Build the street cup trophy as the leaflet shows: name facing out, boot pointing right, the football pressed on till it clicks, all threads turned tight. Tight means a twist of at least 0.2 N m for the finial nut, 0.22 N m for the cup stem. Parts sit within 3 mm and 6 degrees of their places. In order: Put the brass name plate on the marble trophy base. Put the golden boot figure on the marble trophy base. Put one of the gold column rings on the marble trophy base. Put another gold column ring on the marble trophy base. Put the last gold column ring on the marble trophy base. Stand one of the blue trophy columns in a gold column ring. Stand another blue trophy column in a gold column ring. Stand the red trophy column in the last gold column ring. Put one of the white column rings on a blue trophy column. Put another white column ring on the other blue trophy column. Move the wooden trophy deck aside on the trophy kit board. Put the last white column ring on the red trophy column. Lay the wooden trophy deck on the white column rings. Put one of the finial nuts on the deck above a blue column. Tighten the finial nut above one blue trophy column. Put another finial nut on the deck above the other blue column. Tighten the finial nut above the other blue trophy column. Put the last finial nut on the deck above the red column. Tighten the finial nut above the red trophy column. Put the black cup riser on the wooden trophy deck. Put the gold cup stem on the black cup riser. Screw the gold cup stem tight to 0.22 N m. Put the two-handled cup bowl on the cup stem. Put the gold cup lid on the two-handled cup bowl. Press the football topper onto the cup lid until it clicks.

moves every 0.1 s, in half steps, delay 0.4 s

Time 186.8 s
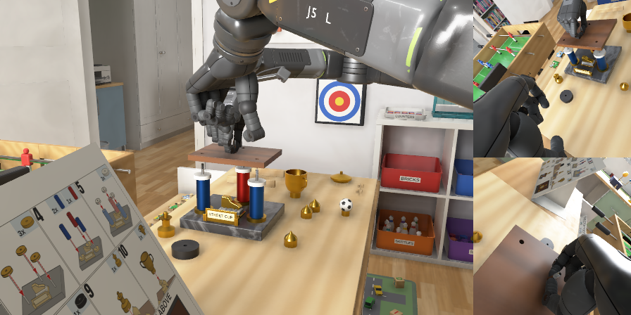C515 R499557475500600493462494408000t518538606i519553608m506545563r490542556l478542551e577512528 L501532395512599508553500415027t516483607i516424608m506456574r490460566l479461560e558507317

R502510498
R502506498
R503502497502500500500
R503502497504500499500
R503502497505500497500
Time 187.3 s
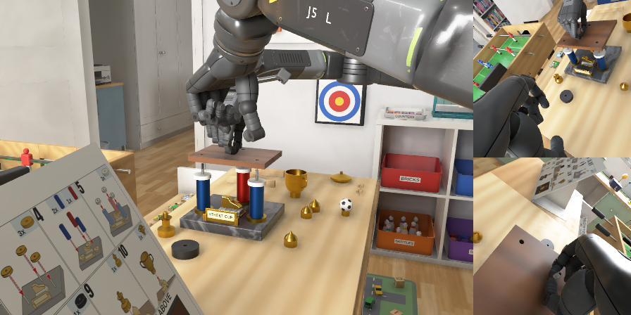C515 R499559475499600490463490408000t518538606i519553608m506545563r490542556l478542551e578513529 L501532395512599508553500415027t516483607i516424608m506456574r490460566l479461560e558507317

R500502498505500497500
R502504498
R502504498
hold
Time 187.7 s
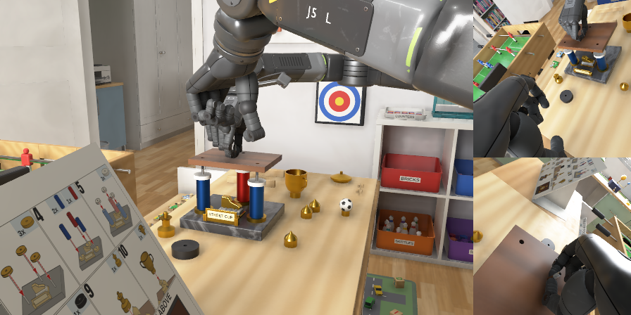C515 R499560475500600492463492407000t518538606i519553608m506545563r490542556l478542551e577513528 L501532395512599508553500415027t516483607i516424608m506456574r490460566l479461560e558507317

hold
hold
R500510498
R500522498
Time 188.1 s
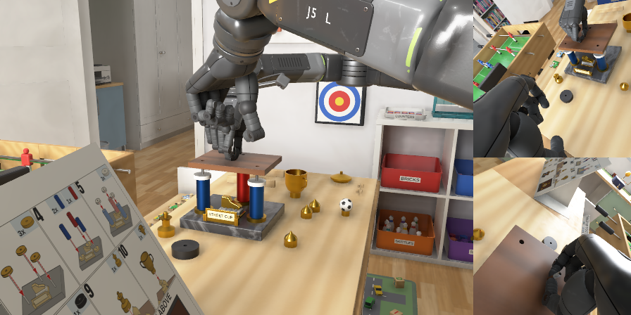C515 R499561475501600493463494407000t518538606i519553608m506545563r490542556l478542551e577513528 L501532395512599508553500415027t516483607i516424608m506456574r490460566l479461560e558507317

R502524498
R502512498
hold
hold
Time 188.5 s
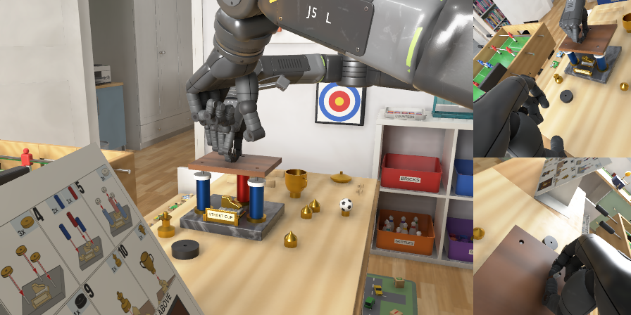C515 R499565475501600493463494407000t518538606i519553608m506545563r490542556l478542551e577514528 L501532395512599508553500415027t516483607i516424608m506456574r490460566l479461560e558507317

hold
Rt503516490i504484488
Rt501506497i501494496
Rt500499500i500501500
Rt500498500
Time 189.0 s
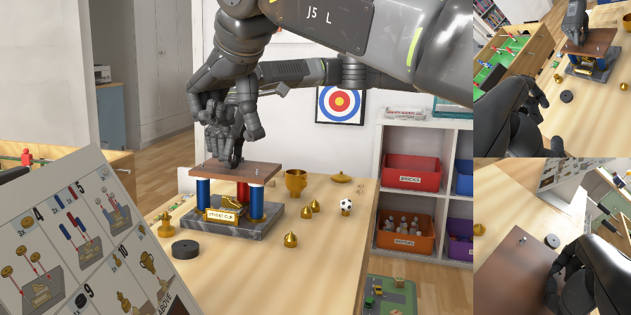C515 R499566475500600493463494407000t518537607i519554609m506545563r490542556l478542551e577515528 L501532395512599508553500415027t516483607i516424608m506456574r490460566l479461560e558507317

Rt500498500i500502500
Rt500498500i500502500
Rt500495500i499507499m500500502r500499501l500499501
Rt500493500i499508499m500499506r501497503
Rt500496500m500498507r500498506l501498505
Rt500499500m500499507r500499505l501499504
Rt500502500m500500506
Rr500500502l501499503
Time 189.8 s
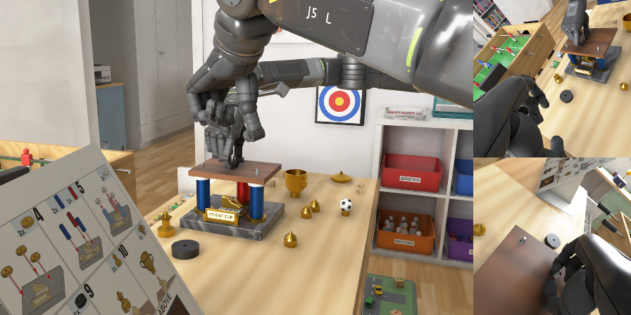C515 R499566475501600493463494407006t517531606i518560608m506544565r490541557l478541552e577515528 L501532395512599508553500415027t516483607i516424608m506456574r490460566l479461560e558507317

Rt500501500i500499500r500500502
R502496498m500500501r500500502l501499503
R502490498r500500502l500500502
R502472498r500500502
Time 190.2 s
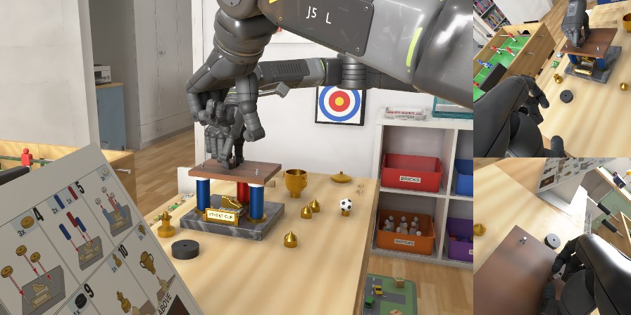C515 R499566475501600493463494407007t517531606i518563608m506543573r490540563l479539557e577515528 L501532395512599508553500415027t516483607i516424608m506456574r490460566l479461560e558507317

R502452498
R502440498l500500501e498474498
R502442498
R502462498
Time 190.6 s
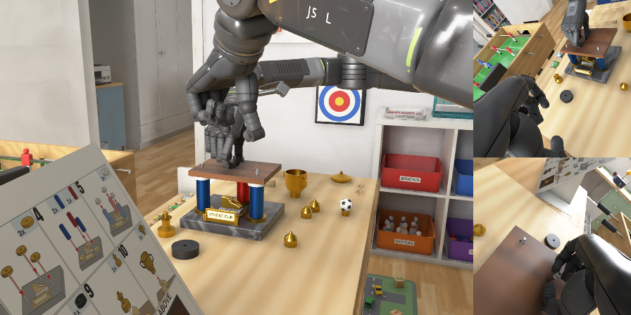C515 R499564475501600493463494407006t517531606i518563608m506543574r490540565l479539559e577515528 L501532395512599508553500415027t516483607i516424608m506456574r490460566l479461560e558507317

R500482498
hold
hold
hold
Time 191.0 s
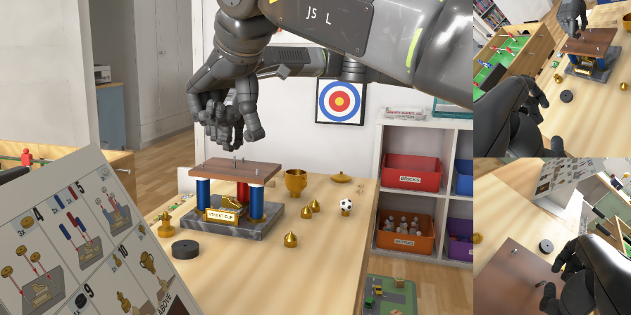C515 R499554475500600493463494407006t517531606i518563608m506543574r490540566l478539560e577511528 L501532395512599508553500415027t516483607i516424608m506456574r490460566l479461560e558507317

Rt500499501i500501502m500500501
Rt501492509i499510511m499501512
Rt501477517i501525517m498513534
Rt499464516i504536514m498542547
Rt500466508i506531506m500555539
Rt497478500i505517499m502549517
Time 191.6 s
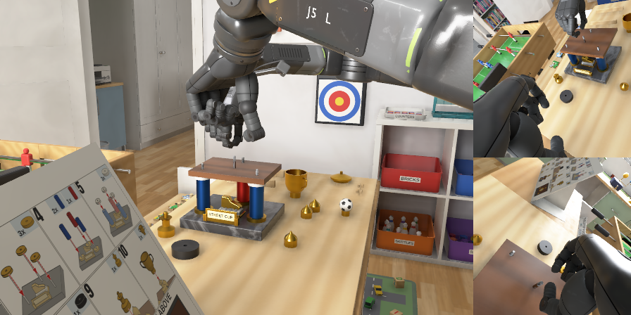C515 R498554475500600493463494407009t518530609i517565612m506543577r490540566l478539560e577510528 L501532395512599508553500415027t516483607i516424608m506456574r490460566l479461560e558507317

Rt498490498i503506499m502528503
Rm501512499
Ri501503499
Rt499501501i500498501m500500499
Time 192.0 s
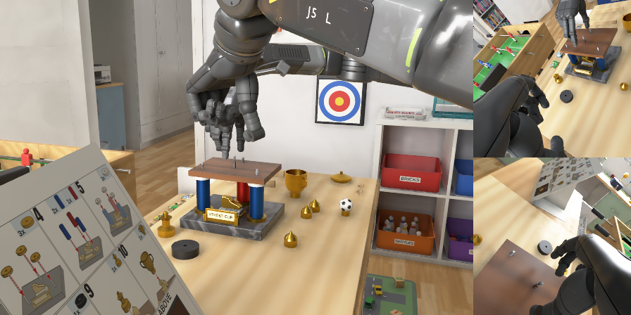C515 R498554475501600493463494407086t517494625i522603625m505587626r490540566l478539560e577510528 L501532395512599508553500415027t516483607i516424608m506456574r490460566l479461560e558507317

R513492488t500506502i500492501m500493500
R527486471502500500500t500512501i500487501m500488500
R544484450504500501500t500513501m500487500
R560490431504498501500t500511500m500488500
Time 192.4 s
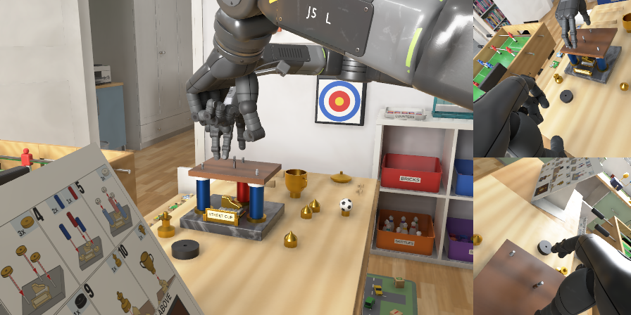C515 R498554475501600493463494407096t515488623i524605625m506606625r490540566l478539560e577510528 L501532395512599508553500415027t516483607i516424608m506456574r490460566l479461560e558507317

R571502421504498501500i500495499m500488500
R573514418504498501500t500504498i500490499m500488500e511490506
R569530421506500501500t500508499i500489500m500488500
R563544426t500511500i500489500m500488500
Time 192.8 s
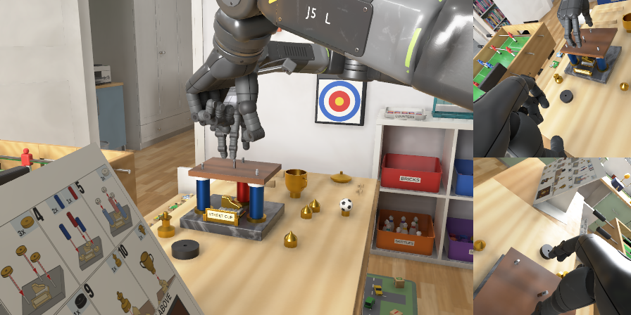C515 R504552469500600495463495407077t515500626i523592626m506593625r490540566l478539560e579509530 L501532395512599508553500415027t516483607i516424608m506456574r490460566l479461560e558507317

R557564435504498499500t500512500i500489500m500495500
R549578445t500511500i500495500m500496500
R538590459502498500500t500503500i500496500
R527594471t500503500i500498500e482524488
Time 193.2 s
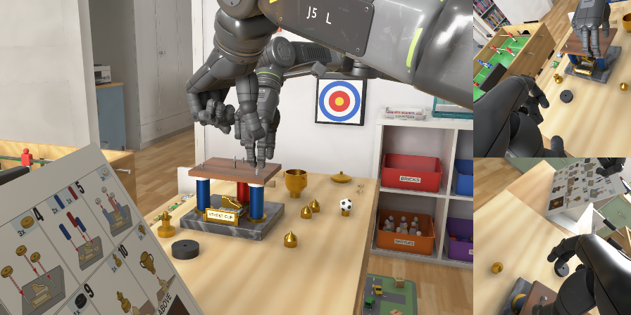C515 R519558452499600498464498407053t515510624i524580625m506577625r490540566l478539560e581508530 L501532395512599508553500415027t516483607i516424608m506456574r490460566l479461560e558507317

R516584483t500501500m500499500
R508564492t500511498i500494499m500494498r500501499l500501498
R505540497t500502500i500499500m500499500r500500501l501500500
Ri500501500m500501500r500500501
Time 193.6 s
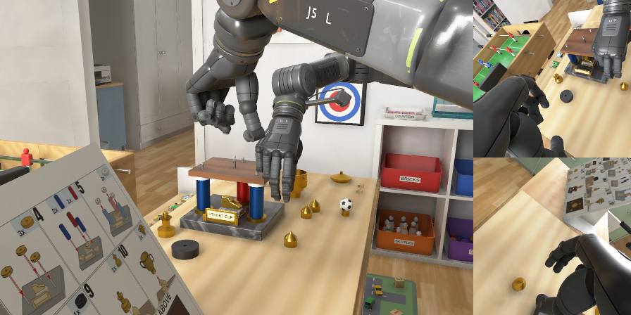C515 R526572444500600500465500406040t515519624i524574625m506573625r490540566l478539560e578513529 L501532395512599508553500415027t516483607i516424608m506456574r490460566l479461560e558508317

Rr500500501l500500501
hold
hold
hold
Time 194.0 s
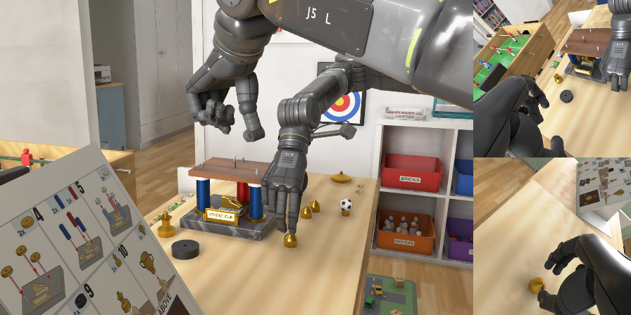C515 R527584443500600500465500406031t515524624i524570625m506570625r490540566l479539559e576516528 L501532395512599508553500415027t516483607i516424608m506456574r490460566l479461560e558508317

R500516500
R500534500502500498500
R502538500
R502526498
R502512498
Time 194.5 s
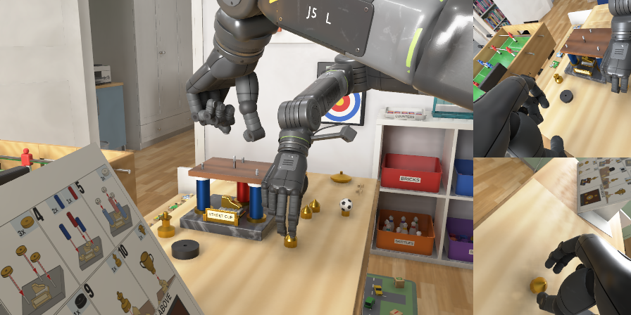C515 R527586443500600500465500406036t515521624i524572625m506572625r490540566l478539560e576516528 L501532395512599508553500415027t516483607i516424608m506456574r490460566l479461560e558507317

hold
hold
hold
Rt500505500i500495500m500496500
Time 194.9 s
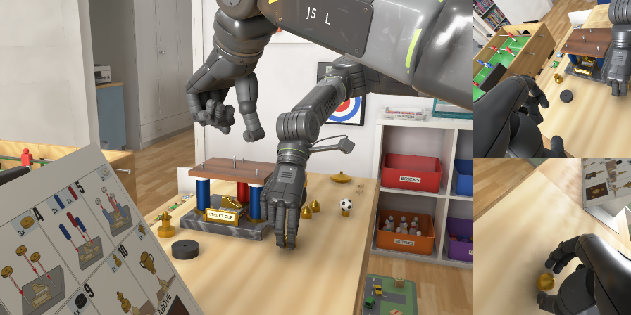C515 R527591443500600501465501406036t515521624i524572625m506572625r490540566l478539560e575519527 L501532395512599508553500415027t516483607i516424608m506456574r490460566l479461560e558508317

hold
Rt500505500m500496500
Rt500504500i500495500m500496500
Rt500504500i500495500m500496500
Rt500504500i500495500m500496500
Rt500504500i500495500m500496500
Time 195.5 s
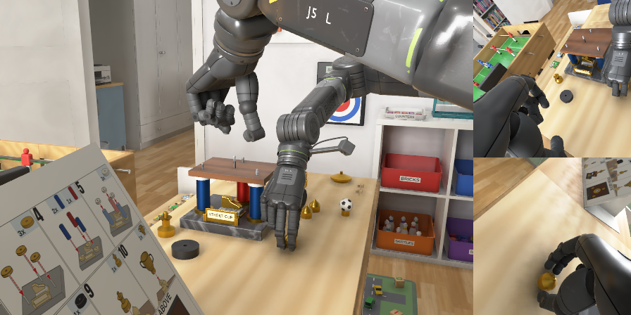C515 R527591443500600501465501406028t515525624i524568625m506569625r490540566l478539560e575519527 L501532395512599508553500415027t516483607i516424608m506456574r490460566l479461560e558508317

Rt500499500i500500499m500496500
Rt500504499i500498499m500499500
Rt501513496i499495498m500496498r500500498l501500498
Rt502521494i499491498m500494497r500500497
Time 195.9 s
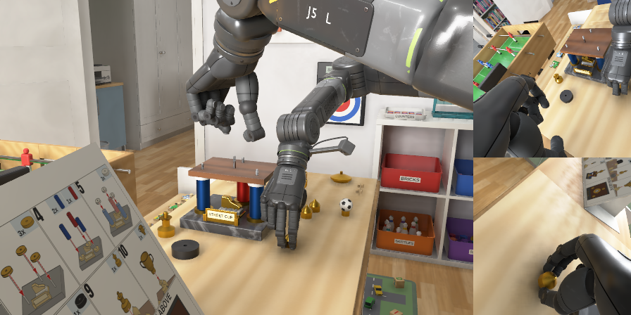C515 R527591443500600501465501406021t515529625i524564626m506565625r490540566l478539560e575519527 L501532395512599508553500415027t516483607i516424608m506456574r490460566l479461560e558508317

Rt501515495i499493498m500494497l501501497
R500494500t501514496i499492498r500500497
R500490500t501513496m500493497r500500497l501500497
R500476498l500500498
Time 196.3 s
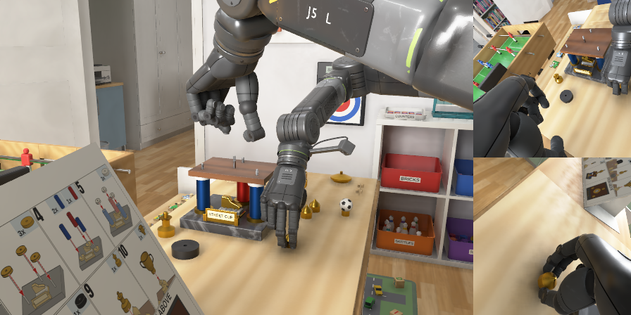C515 R527591443500600501465501406017t515531624i524563625m506564625r490540565l479539558e575519527 L501532395512599508553500415027t516483607i516424608m506456574r490460566l479461560e558508317

R502458498r500500497l500500498
R502434498l500500498e510472508
R500410502e512464509
R490396506r500501497l500501498e507464504
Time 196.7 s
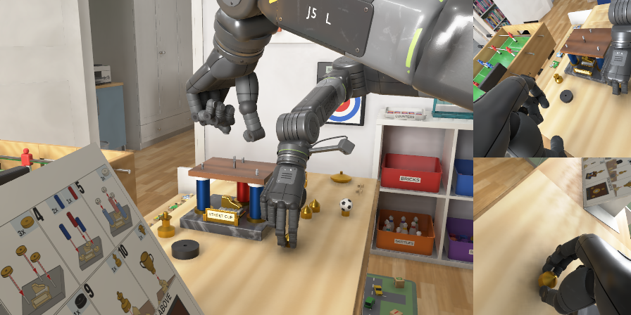C515 R527590443500600501465501406017t515531624i524562625m506564625r490540562l479540556e575518527 L501532395512599508553500415027t516483607i516424608m506456574r490460566l479461560e558508317

R479396514500498500500e507466504
R462402524500494500500t501514496l500501498
R447410535500492500500r500501499
R437428545500490500500l500501499
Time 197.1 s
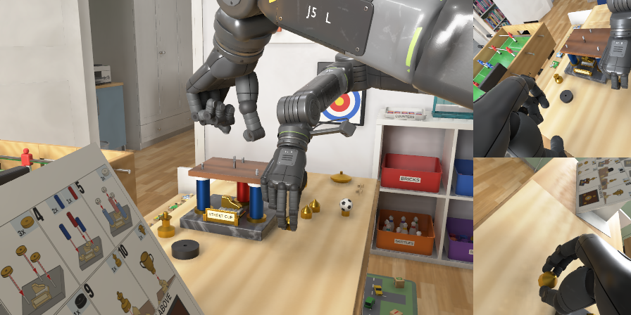C515 R527577443500600501465500406017t515531624i524562625m506564625r490540559l479540553e578512528 L501532395512599508553500415027t516483607i516424608m506456574r490460566l479461560e558507317

R427442552500488500500i498492498r500501499
R420456556500488500500
R415468559500488500500t502515495i498491497m499492497r499501499e462496467
R413482561500488500500t502517495i498490497e458498460
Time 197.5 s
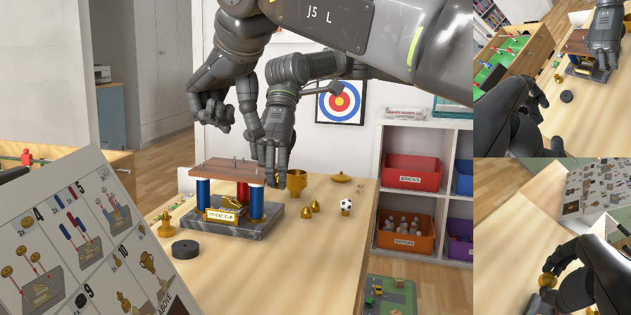C515 R518559449500600500468500405017t515531624i524562625m506564625r490541557l478541551e577508528 L501532395512599508553500415027t516483607i516424608m506456574r490460566l479461560e558507317

R411490562500486502500t502519494i498489496m500491496e450502450
R413500561502486502500t502520493r500501500
R422506555502488500500
R442514542502492500500
